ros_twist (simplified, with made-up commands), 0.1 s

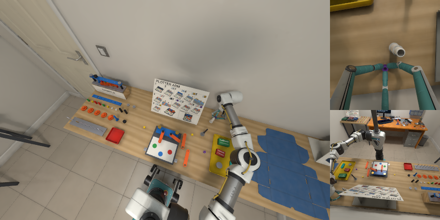R 818 -165 814, 0 0 -100, 49 87 0, 12, tips 0 -11 198, 11 6 199, -11 7 200. Base. Camera 239 26 1681, 43 24 -87, 47 -88 -1

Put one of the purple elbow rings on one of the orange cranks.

twist: {linear: {x: -0.008, y: 0.000, z: 0.015}, angular: {x: 0.00, y: 0.00, z: 0.00}}
gripper: {position: 0.000}
thumb: {thumb_x: 0.000, thumb_y: 0.000, thumb_z: 0.000}
index: {index_x: 0.000, index_y: 0.000, index_z: 0.000}
middle: {middle_x: 0.000, middle_y: 0.000, middle_z: 0.000}
cmd_vel: {linear: {x: 0.000, y: 0.000}, angular: {z: 0.00}}
